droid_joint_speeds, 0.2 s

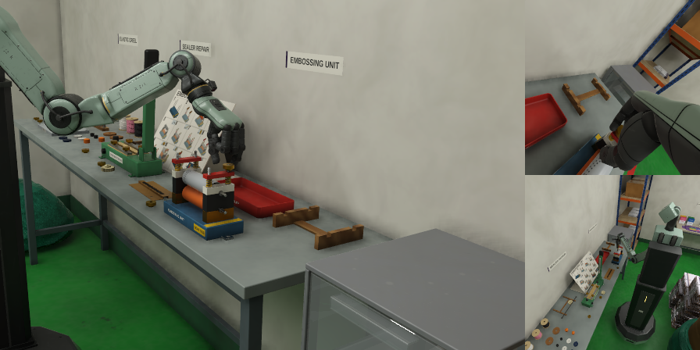R joints -54 32 88 -19 -89 29, 514 517 183, -1 0 -100, 94 35 -1, 21, tips 19 27 149, 20 82 149, 8 52 89, -13 49 79. Torso joints 688. Base. Camera 1737 -222 534, -79 55 -26, 57 82 3

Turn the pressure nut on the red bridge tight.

[0.16, 0.10, -0.19, 0.08, 0.12, -0.11, 0.81, 0.000, 0.000, 0.000, 0.000, 0.005, 0.004, 0.000, 0.000, 0.000, 0.000, 0.000, 0.000, 0.000, 0.000, 0.000, 0.00]
